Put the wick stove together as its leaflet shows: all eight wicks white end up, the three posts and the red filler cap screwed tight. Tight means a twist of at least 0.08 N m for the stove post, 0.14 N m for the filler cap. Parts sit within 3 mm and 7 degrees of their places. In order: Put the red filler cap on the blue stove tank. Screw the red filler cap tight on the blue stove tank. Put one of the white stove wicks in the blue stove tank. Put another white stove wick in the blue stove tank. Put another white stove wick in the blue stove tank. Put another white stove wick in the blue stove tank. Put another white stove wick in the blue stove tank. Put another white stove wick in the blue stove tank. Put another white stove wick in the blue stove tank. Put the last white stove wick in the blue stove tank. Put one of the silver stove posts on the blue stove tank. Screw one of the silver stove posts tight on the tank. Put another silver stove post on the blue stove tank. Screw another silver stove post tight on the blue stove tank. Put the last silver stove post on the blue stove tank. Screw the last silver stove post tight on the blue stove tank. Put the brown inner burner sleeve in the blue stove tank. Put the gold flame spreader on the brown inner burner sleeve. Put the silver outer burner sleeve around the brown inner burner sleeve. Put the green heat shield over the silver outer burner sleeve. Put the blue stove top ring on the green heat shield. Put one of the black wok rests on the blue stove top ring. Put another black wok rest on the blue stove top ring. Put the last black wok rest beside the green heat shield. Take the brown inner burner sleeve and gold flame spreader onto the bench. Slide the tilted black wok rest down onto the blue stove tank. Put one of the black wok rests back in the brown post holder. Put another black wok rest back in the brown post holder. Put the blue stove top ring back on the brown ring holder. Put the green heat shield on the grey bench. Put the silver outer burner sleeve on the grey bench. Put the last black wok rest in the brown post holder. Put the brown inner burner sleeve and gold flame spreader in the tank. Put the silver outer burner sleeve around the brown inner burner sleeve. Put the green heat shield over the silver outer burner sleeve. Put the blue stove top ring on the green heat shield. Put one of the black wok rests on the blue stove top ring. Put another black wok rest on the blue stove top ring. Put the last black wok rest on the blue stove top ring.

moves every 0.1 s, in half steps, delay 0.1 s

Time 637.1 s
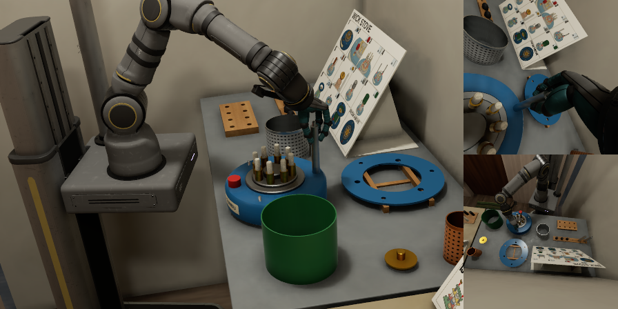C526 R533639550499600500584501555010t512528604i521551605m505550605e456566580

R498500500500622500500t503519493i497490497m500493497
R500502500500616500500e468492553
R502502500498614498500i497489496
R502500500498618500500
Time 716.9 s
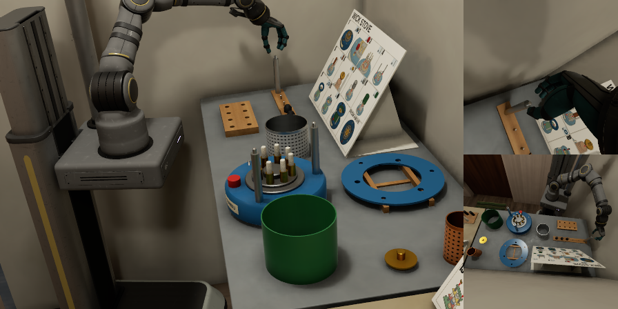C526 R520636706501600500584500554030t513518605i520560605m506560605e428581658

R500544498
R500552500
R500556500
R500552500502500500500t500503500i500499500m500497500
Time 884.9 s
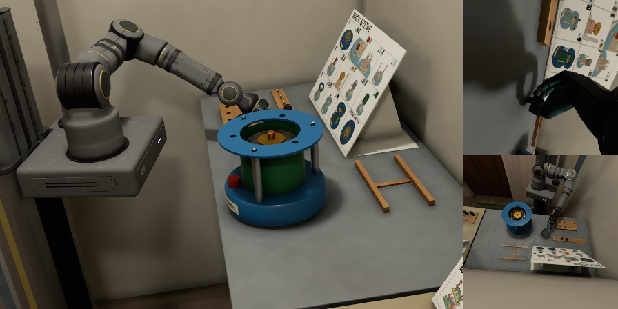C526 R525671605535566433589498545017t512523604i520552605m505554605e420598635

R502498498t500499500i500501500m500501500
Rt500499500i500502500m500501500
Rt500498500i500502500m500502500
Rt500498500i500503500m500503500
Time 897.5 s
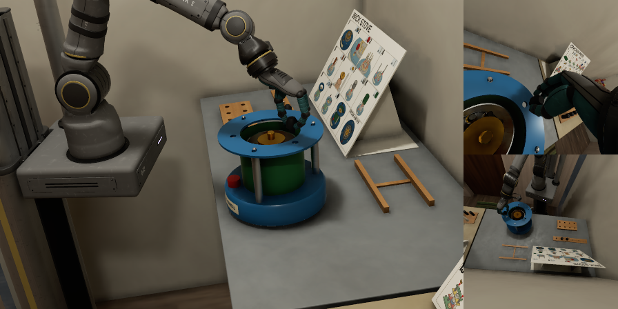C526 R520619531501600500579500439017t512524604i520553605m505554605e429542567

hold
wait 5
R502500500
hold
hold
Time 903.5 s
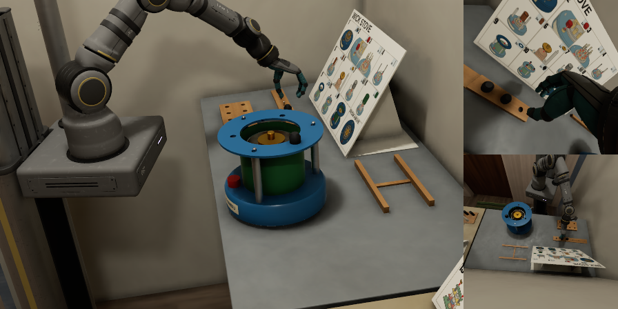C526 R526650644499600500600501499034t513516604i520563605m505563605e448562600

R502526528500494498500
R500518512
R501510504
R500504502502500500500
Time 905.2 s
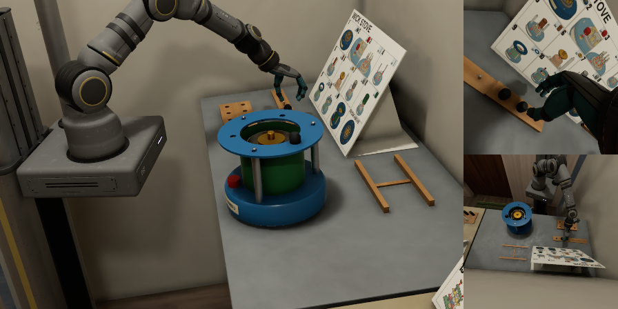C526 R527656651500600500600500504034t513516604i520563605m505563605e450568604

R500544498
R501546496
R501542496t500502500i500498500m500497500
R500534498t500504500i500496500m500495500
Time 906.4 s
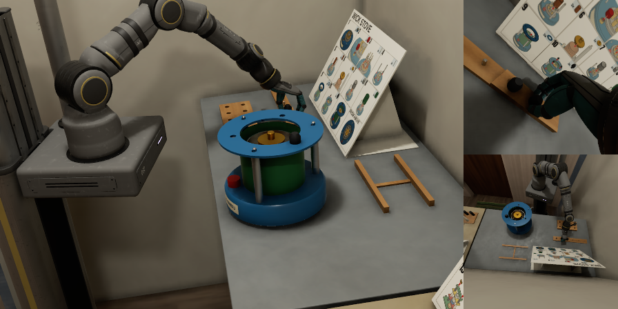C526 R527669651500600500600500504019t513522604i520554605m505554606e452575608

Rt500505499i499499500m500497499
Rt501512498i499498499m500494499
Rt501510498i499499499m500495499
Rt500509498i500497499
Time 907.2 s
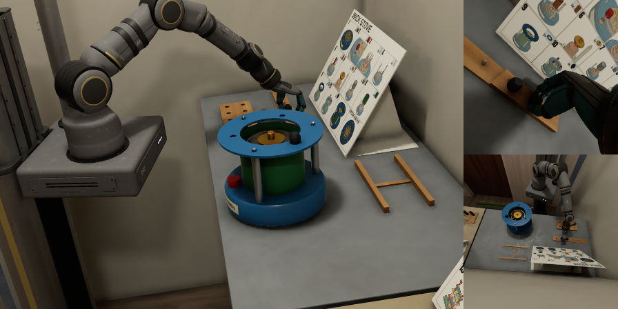C526 R527669651500600500600500504018t513523604i520553605m506553605e452575608

R497440486500502500500
R497440464500506500500t500511497i499496499m499494498
R494446442500510500500t500512497i499495499
R491446418500514500500t500513496m499493497
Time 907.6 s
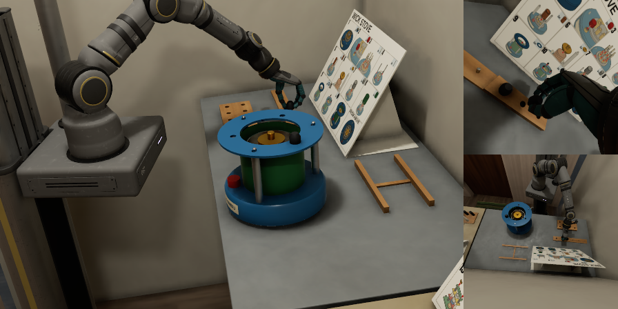C526 R527660649500600500600500503018t513523604i520553605m505553605e450568605

R490444402500518500500t500514496i499494498m500492497
R488440390500520502500
R487438384500520502500
R488436382498520502500
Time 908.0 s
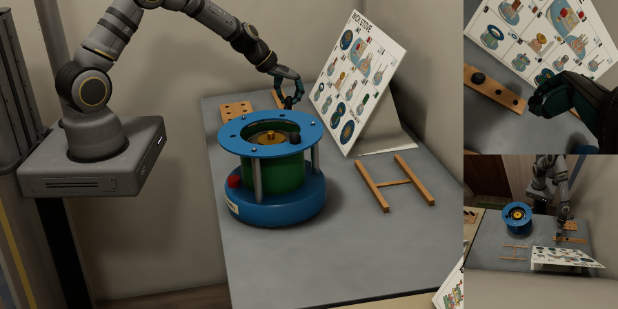C526 R525650633501600500600499493017t513523604i520553605m505553605e444558598

R489436384498520500500
R489436384498522500500
R486438382500522500500
R486438382500520502500
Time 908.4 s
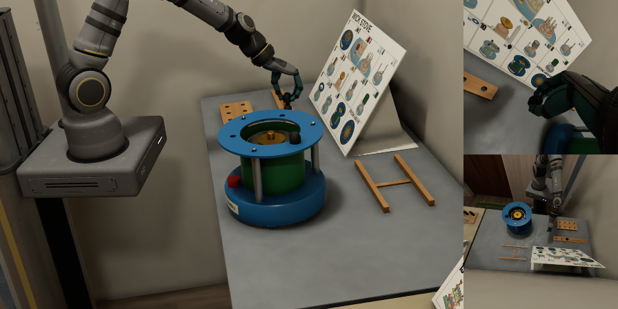C526 R523639613500600500598500481017t513523604i520553605m505553605e437549588

R486438382500520502500
R489436384498520502500
R489438384498520500500
R490446390500520500500
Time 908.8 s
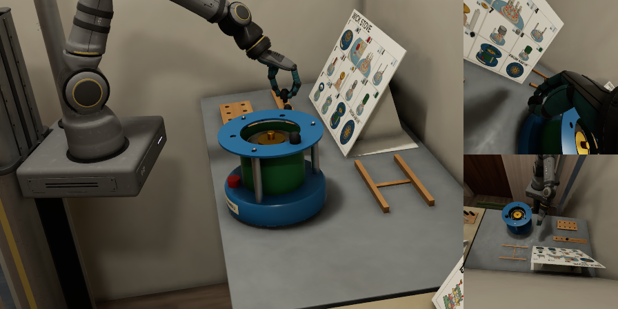C526 R520628593500600500595500469017t513523604i520553605m505553605e429543579

R489454396500518500500
R490466410500516500500
R493478424498514500500
R495492444498510500500
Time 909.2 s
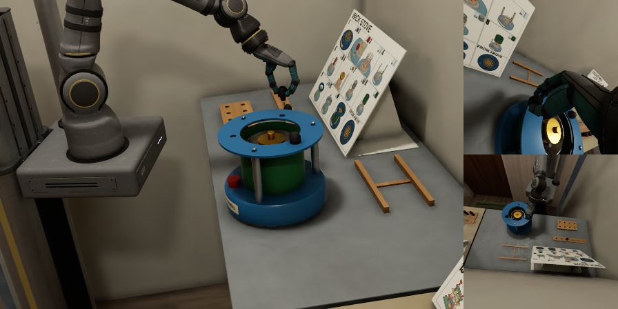C526 R519619574500600501591500458017t513523604i520553605m505553605e422540574

R496504462500508502500m500491496
R498508480
R500506490500502500500
R501502494
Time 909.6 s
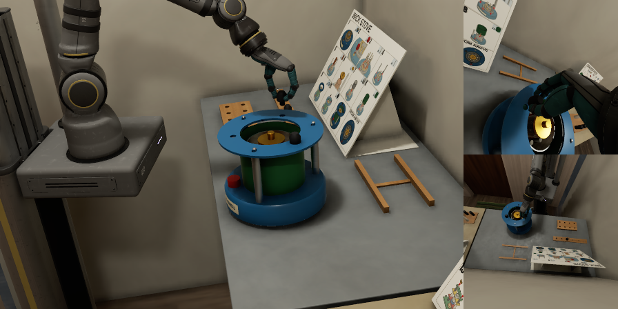C526 R518619566500600500588500453017t513523604i520553605m506553605e422540572

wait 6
R500500500
hold
hold
R502500500
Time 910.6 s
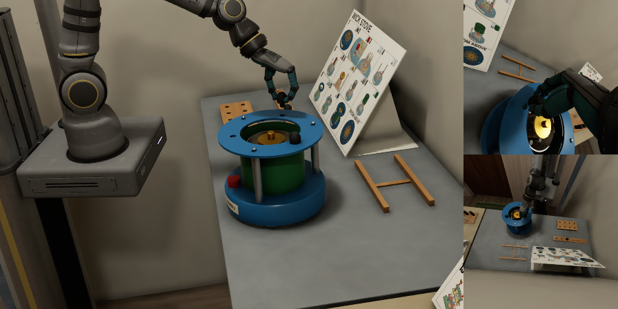C526 R518620566500600500588500453017t513523604i520553605m506553605e422540572

hold
hold
R500500498
R497504496
R497508496
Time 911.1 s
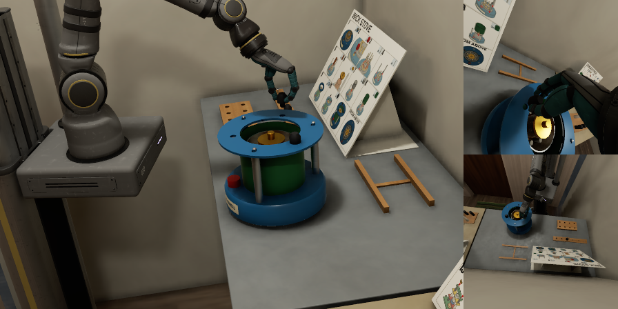C526 R518620566500600500588500453017t513523604i520553605m506553605e422540573

R497514496
R500518498t500513497i500495499m499490496
R500520498
R502520500
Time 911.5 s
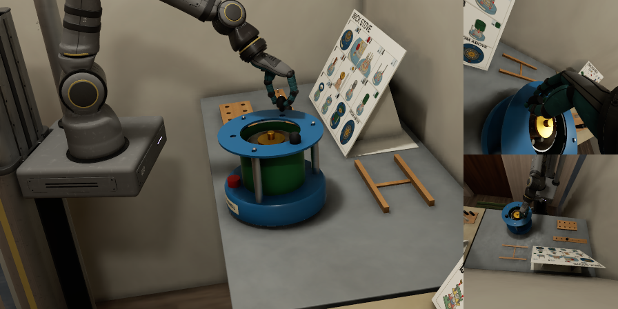C526 R517622566500600500588500453017t513523604i520553605m505553605e422540573

R500518498
R500516498
R500512498
R502508500
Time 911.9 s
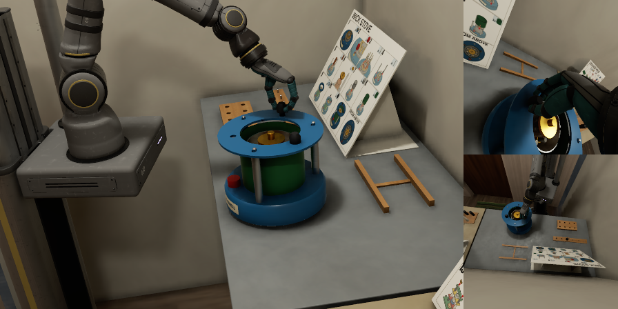C526 R517626566500600500588500453017t513523605i520552605m505552605e424541573

hold
hold
hold
R500506498t500511497i499497499m500493497
R500512498t500504499i500499500m500498499
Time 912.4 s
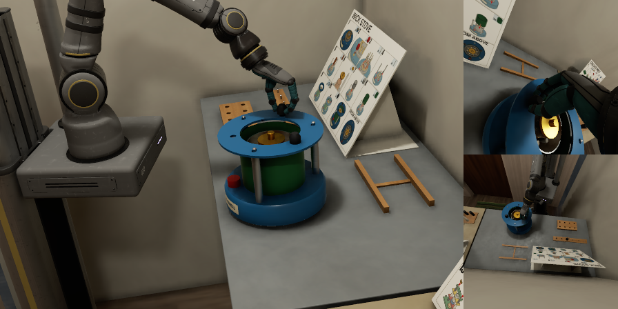C526 R517626566500600500588500453017t513523605i520552605m505552605e425541573

Rt500499500i500501500m500501500
Rt500499500i500501500m500501500
Rt500498500i500502500m500502500
Rt500498500i500503500m500502500
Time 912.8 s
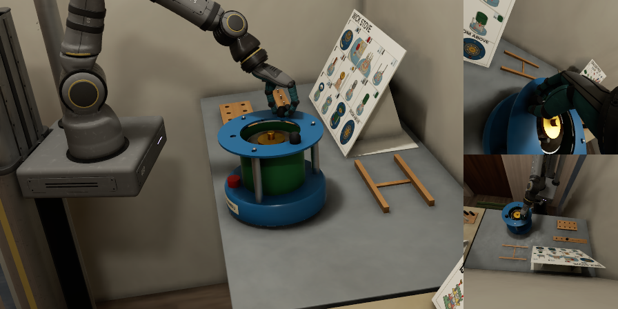C526 R517628566500600500588500453021t513521605i520554605m505554605e425541573

Rt500495500i500506500m500507500
Rt500496500i500506500
Rt500498500
hold
hold
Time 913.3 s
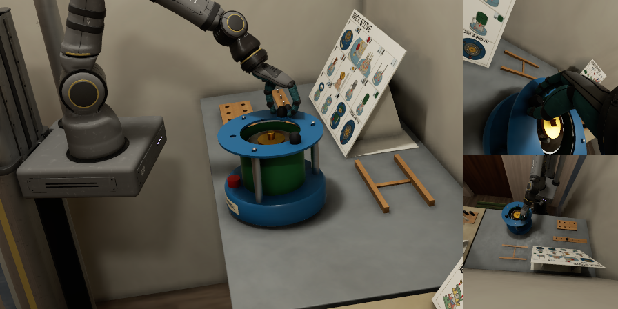C526 R517628566500600500588500453031t513517605i521560605m505561605e425541573

R500482500
R500466500t500499500i499502500m500502500
R502452508500498500500
R502454518500496500500
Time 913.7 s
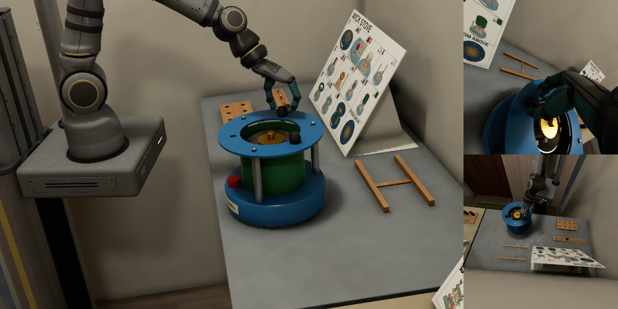C526 R517624566500600500588500453032t513517605i520562605m505562605e424541573

R504470538500492500500i500501500
R506490558500488500500
R508510578500484502500
R511524592500480500500
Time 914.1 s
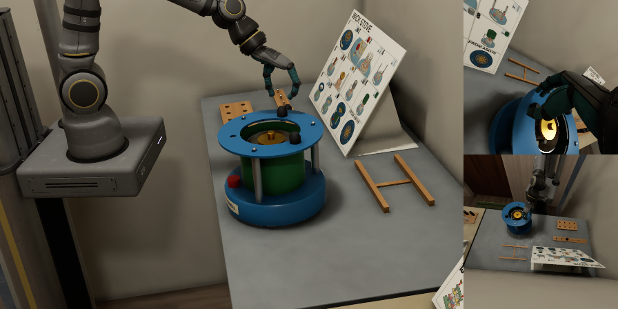C526 R518620573500600500591500458034t513516605i520563605m505563605e422540573

R511534606500478500500
R511542614500476500500
R510544618502476500500
R510544618502476500500
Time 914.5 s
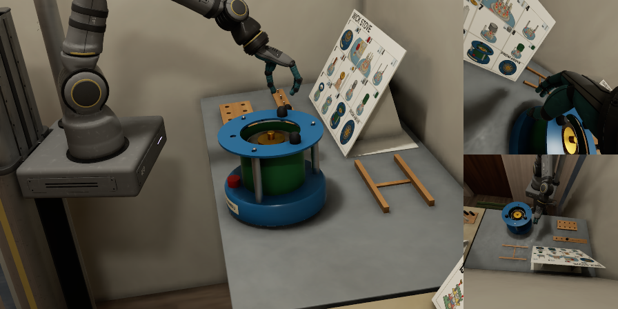C526 R520626592500600499596500471034t513516605i520563605m505563605e426542577

R510544618502476500500
R510544618500474500500
R510546618500474500500
R510546618502474500500
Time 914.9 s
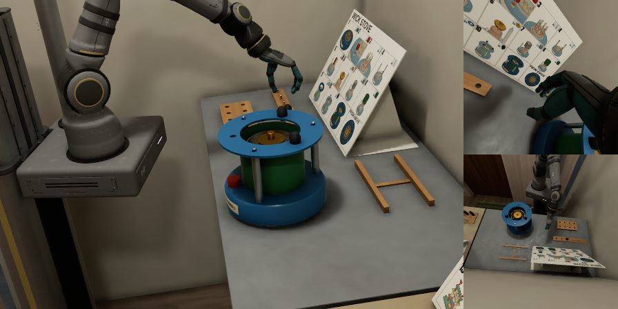C526 R521634614500600500599500485034t513516605i520563605m505563605e434546584

R510546618502476500500
R510544618502476500500
R512544618502476498500
R512544618502474498500
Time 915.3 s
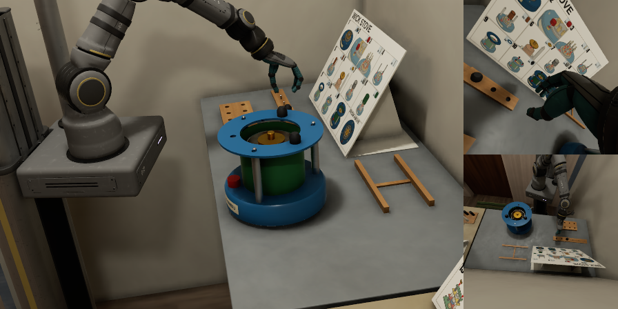C526 R523642635499600500600501500034t513516605i520563605m505563605e441553593

R511542612502476500500
R509540602502478500500
R507536586502482500500
R506532570502484498500
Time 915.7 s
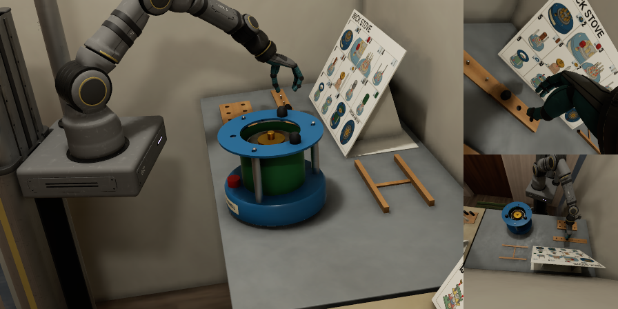C526 R525650655499600500599501514034t513516605i520563605m505563605e448563601

R505528546
R504524528500494500500
R502518512
R501510504500498500500
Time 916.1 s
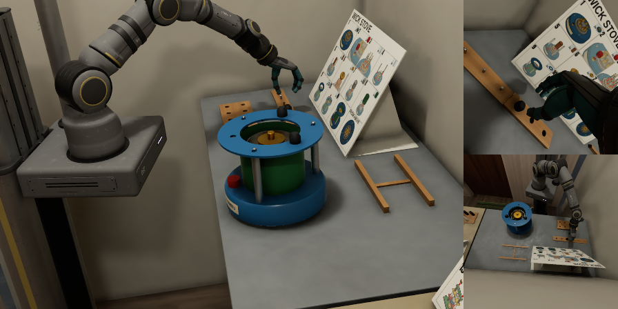C526 R525655663500600500598500520034t513516605i520563605m505563605e451571606

hold
hold
hold
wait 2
R502510500
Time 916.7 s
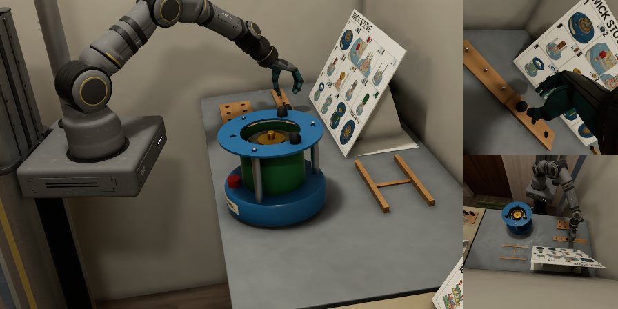C526 R525656664500600500598500521034t513516605i520563605m505563605e451572607

R500522500
R500538500
R500544500502500500500e510524508
R500548498
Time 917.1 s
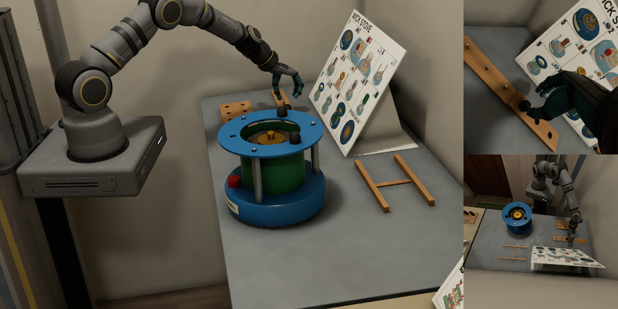C526 R526661664500600500598500521034t513516605i520563605m505563605e451574608

R500544498t500504500i500497500m500497500
R500534498t500506500i500495500m500495500
R500524500i500495500m500495500
R502512500t500505500i500495500m500495500
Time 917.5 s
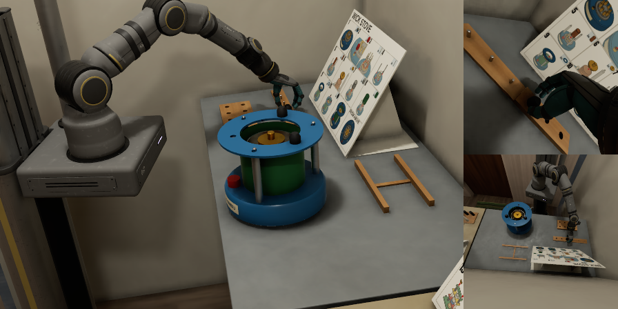C526 R525668664500600500598500521027t513520605i520560605m505560605e453578609

Rt500505500i500495500m500495500
Rt500500499i500495500m500494500
Ri500495500m500494500
Ri500495500m500499500
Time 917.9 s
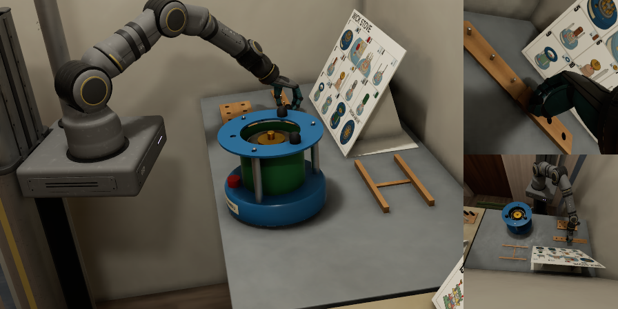C526 R526669664500600501598500521020t513522605i520554605m505555606e453579610

Ri500494500
Rt500500501i500494500
Rt500504500i500498499m500496499
Rt501510498i499497498m500493498
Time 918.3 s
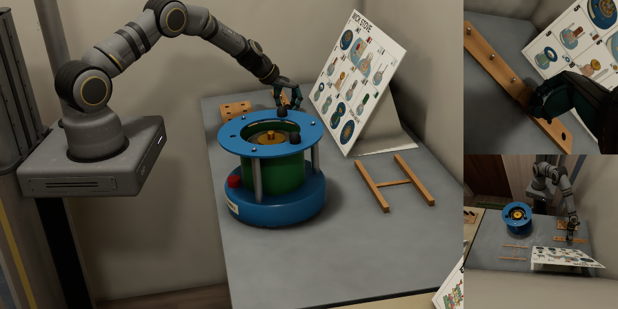C526 R526669664500600501598500521020t513519605i520549606m505554606e453580610

Rt501509498i499498498m500494498
Rt501510498
R500496498i499497499
R500484498
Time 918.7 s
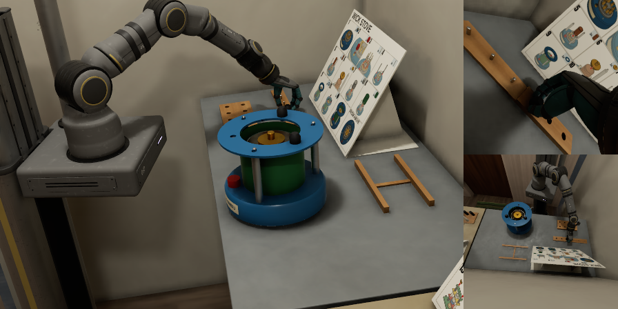C526 R526669664500600501598500521017t513521604i520550605m506552606e453579610

R499468496
R498448492500502500500
R496438482500506500500
R492440461500514500500
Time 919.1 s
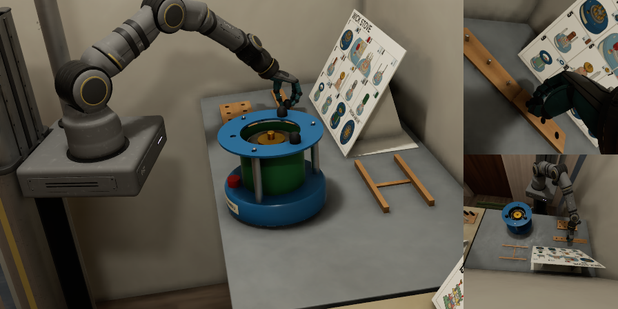C526 R526664663500600501598500520017t513521605i520550605m506552606e452577609

R489448435500522500500t500511497i499495498m499494497
R486450411500530500500t500513496m499493497
R483448395500534500500
R481446386500538500500
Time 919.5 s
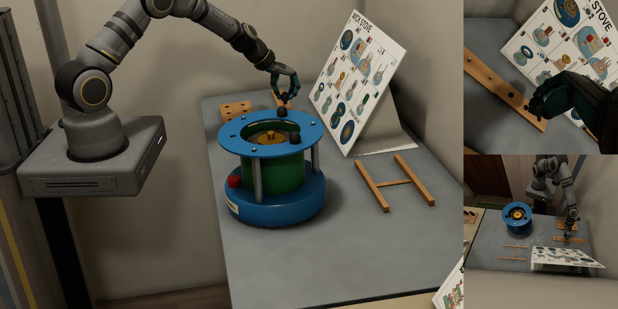C526 R524654652501600501600499507016t513522604i520550605m505552605e448566605

R478444382500540502500
R476444380498542502500
R473444379498542502500
R471446379498542500500
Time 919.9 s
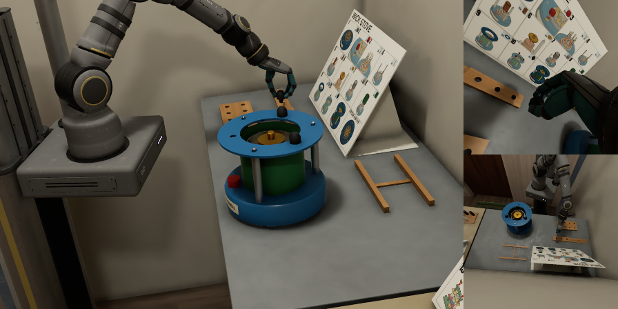C526 R520645632500600501598500483016t513522604i520550605m505552605e440555598

R469446380498542500500
R467446380498540502500
R467446380500540502500
R465446381500540502500
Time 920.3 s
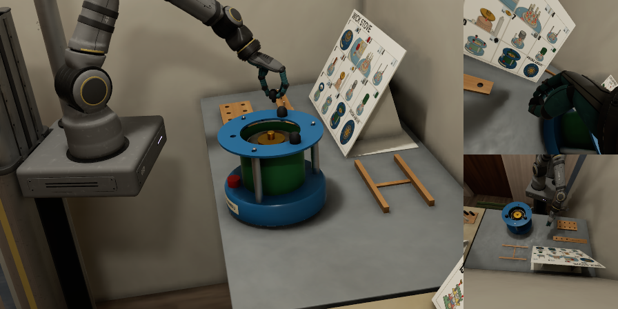C526 R514635611501600501591500459016t513522604i520550605m505552605e431546589

R463448381500540500500
R463448381498540502500
R461450381498540502500
R461454379498538502500
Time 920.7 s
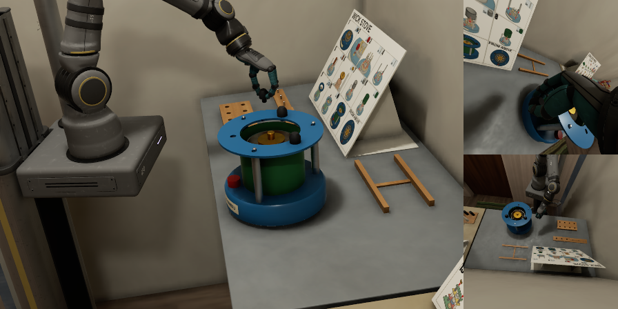C526 R508626590501600501579500438016t513522604i520550605m505552605e422541580

R457460378498540500500
R454470377498540500500
R453480379498540502500
R454488383500538502500
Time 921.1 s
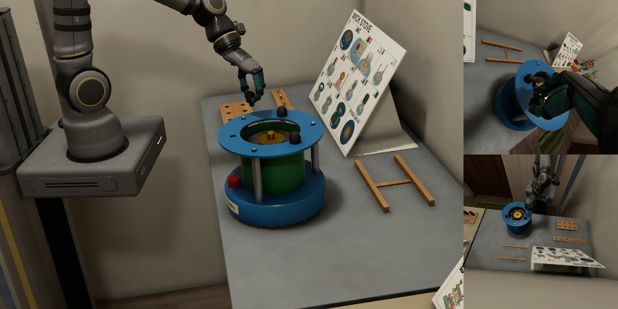C526 R500620569501600501562500421016t513522604i520550605m505552605e413539572

R455492389500536502500
R460496404500530500500
R468498421498524500500t499512497
R476506444498518500500
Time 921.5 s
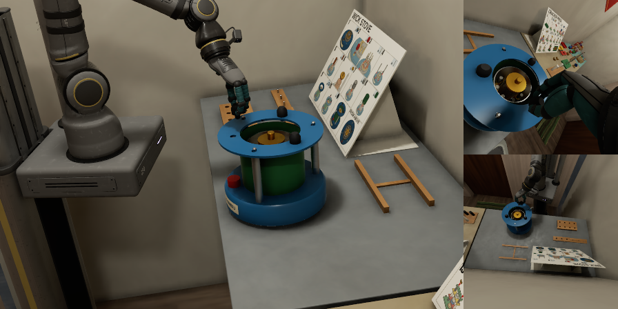C526 R492618551501600502545501410016t513522604i520550605m505552605e407538567

R487510464498512500500
R494510481t499510497i500497499
R498508490t499508498i500498500m500494498
R499504494500502502500
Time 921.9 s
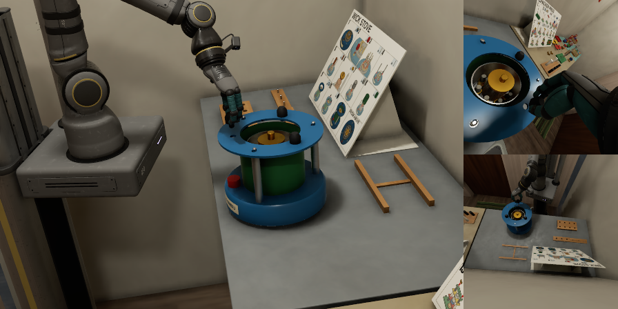C526 R490620545501600501538500408016t512522604i520550605m505552605e406538567

hold
hold
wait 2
R500504500
R500510500
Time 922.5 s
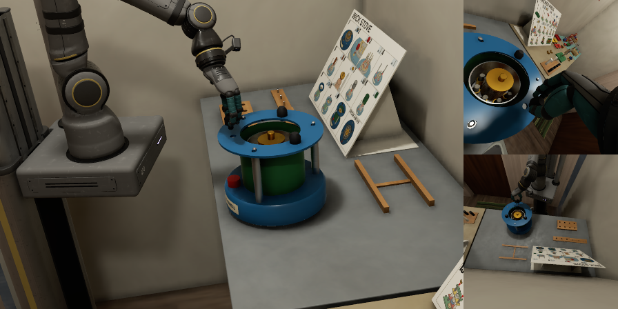C526 R489620544500600501537501407017t511522604i520550605m505553606e407538567

R502518498
R502520498t501509498
R502520498
R500518498
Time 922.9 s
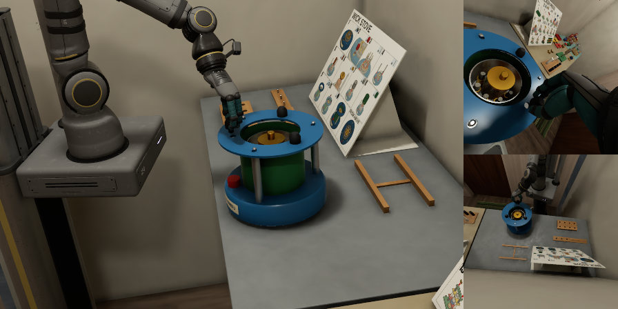C526 R489623544500600501537501407017t511522604i520550605m505553606e408538567

R500516498
R502512498
R500508498500500500500
Rt500511498i499497499m500493497
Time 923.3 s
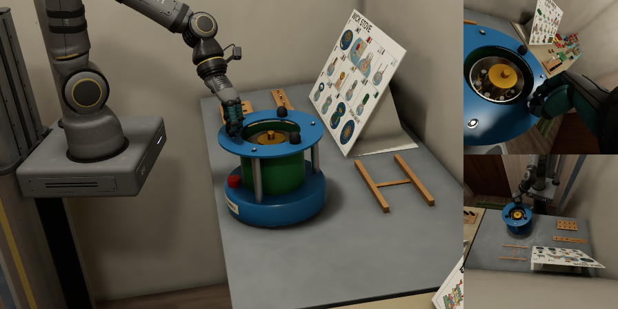C526 R489626544500600501538501407016t512522604i520550605m505553606e410538568

Rt500509498
Rt500510498
Rt500512497i500497499m500492497
R502504500t500510498m500494498
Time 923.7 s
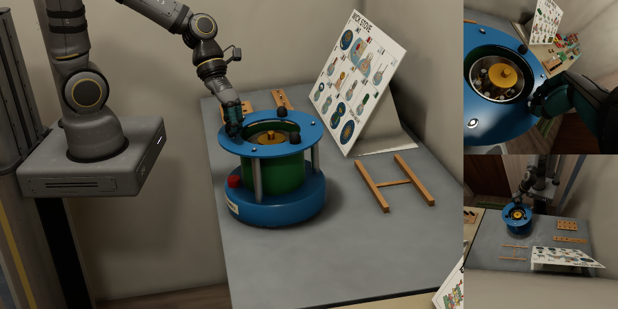C526 R489626544500600501538501407016t513522604i520549605m505552605e410538568

R502510500t500503499i500499499m500498499
R502514500t500499500i500501500m500501500
R500514498t500499500i499502500m500501500
Rt500498500i500503500m500502500
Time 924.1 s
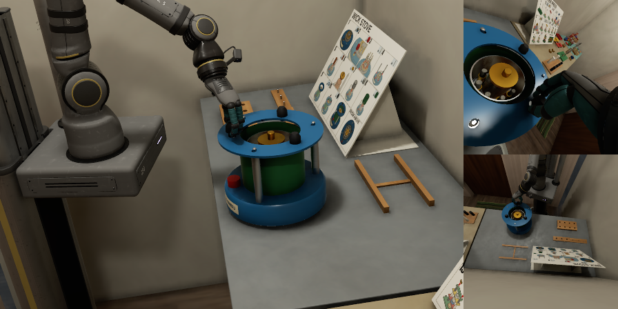C526 R489627544500600501538501407017t513521604i520549605m505553605e411538568

Rt500497500i500503500m500503500
Rt500494500i500507500m500507500
Rt500496500i500509500
Rt500499500
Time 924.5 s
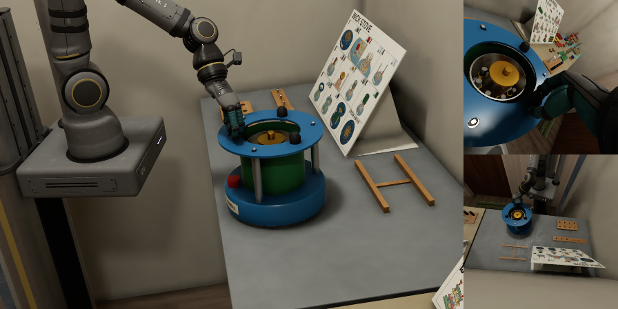C526 R489628544500600501538501407024t513518604i520554605m505557605e411538569

Rm500502500
hold
hold
hold
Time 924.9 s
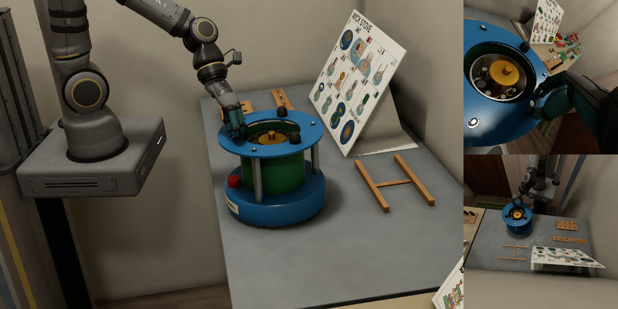C526 R489628544500600501538501407031t513517604i520561605m505561605e411538569

R502486500t500497501i500503501m500503500
R502470500t500492501i500509501m500509500
R500450500t500487500i500514500m500514500
R500438498
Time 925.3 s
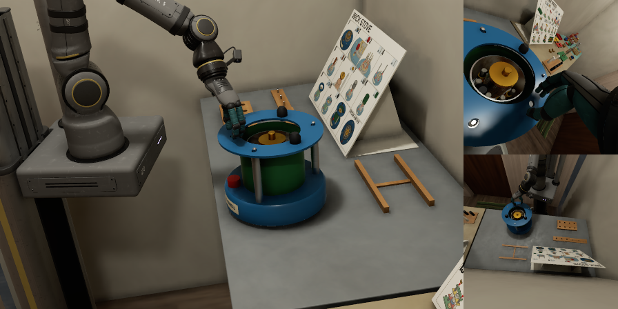C526 R489626544500600501538501407037t513514605i520564606m505564606e410538568

R500428498
R502424498
R500428500t500498500
R500436500t500499500
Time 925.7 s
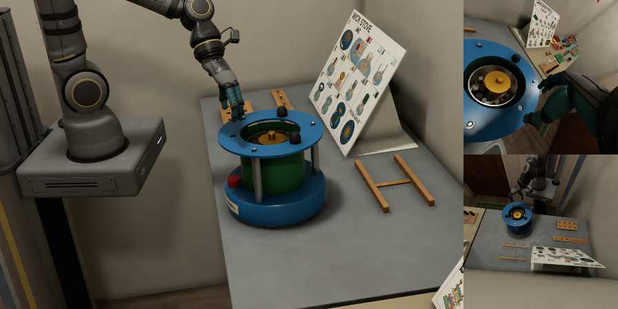C526 R489614544500600501538501407058t513504604i520575605m505575605e404539566

R500450500
R502462498
R502480498
hold
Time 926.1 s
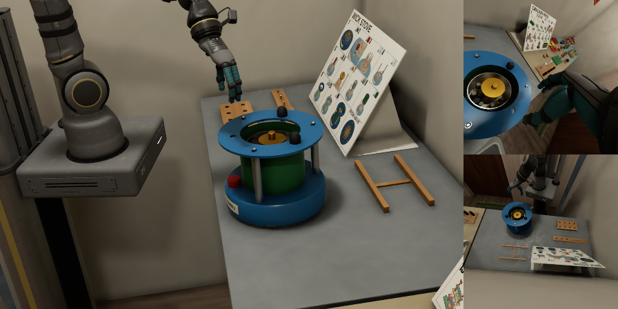C526 R489604544500600501538501407059t512503604i520575605m505575605e400539565

hold
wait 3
Rt500499500i499502500m500496499
Rt500494500i497507500m499481492
Rt500490500i495509500m499468477
